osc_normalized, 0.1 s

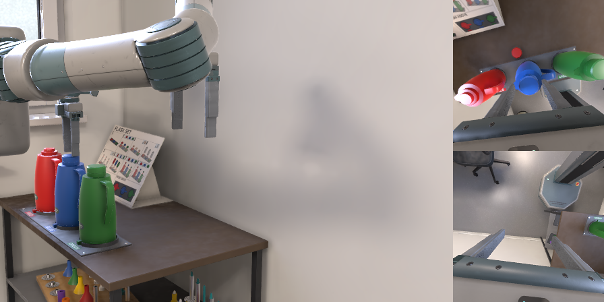R 398 -389 446, 0 0 -100, 0 100 0, 128. L 394 380 267, 0 0 -100, -4 -100 0, 73. Base. Camera -244 -1421 626, 57 80 -19, 82 -58 2

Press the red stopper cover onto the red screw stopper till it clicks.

[-0.003, -0.001, 0.001, 0.000, 0.000, 0.000, -1.00, 0.099, 0.040, 0.001, 0.000, -0.002, 0.022, -0.15, 0.000, 0.000, 0.000]
